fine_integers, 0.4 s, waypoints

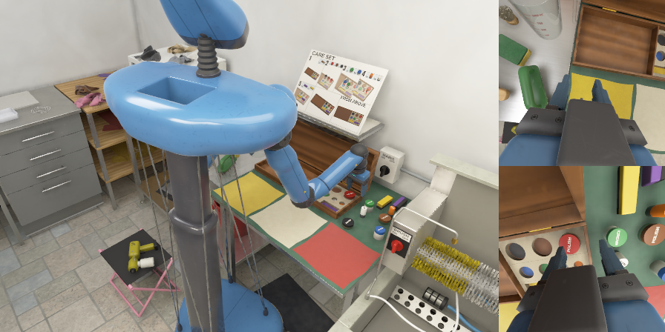R 530 -404 940, 18 -5 -98, -27 -96 0, 64. L 442 130 1027, 54 -16 -83, -28 -96 0, 44. Base. Camera -844 -687 1949, 70 44 -56, 53 -85 0
52999,-40419,94024,30700,-4267,2927,6397,44194,13008,102724,28953,-4076,8928,4448,0,0,0

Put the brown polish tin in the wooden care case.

48010,-54621,92850,30729,-4267,2893,6397,44196,12917,102734,28963,-4080,8930,4448,10,0,2
